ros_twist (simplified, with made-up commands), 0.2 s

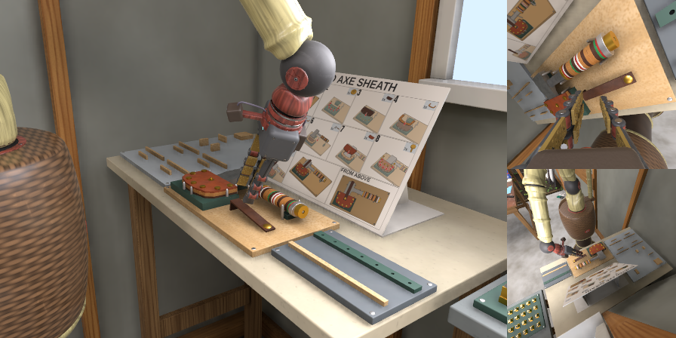R 460 -220 69, 3 54 -84, -52 -71 -48, 31. Base. Camera -28 -859 371, 58 75 -32, 79 -61 0

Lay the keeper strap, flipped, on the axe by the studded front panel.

twist: {linear: {x: 0.000, y: -0.007, z: -0.006}, angular: {x: -0.16, y: -0.33, z: 0.55}}
gripper: {position: 0.031}
cmd_vel: {linear: {x: 0.000, y: 0.000}, angular: {z: 0.00}}
